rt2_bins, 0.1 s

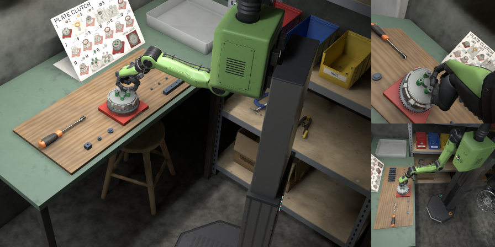R 542 -196 964, 0 0 -100, 99 -12 0, 0, tips 12 37 107, 24 53 109, 6 45 70, -10 42 62. Base. Camera -224 1238 2317, 24 -68 -69, -93 -37 4

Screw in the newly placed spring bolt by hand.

0 128 128 128 128 128 128 255 128 128 128 128 128 128 128 128 128 128 128 128 128 128 128
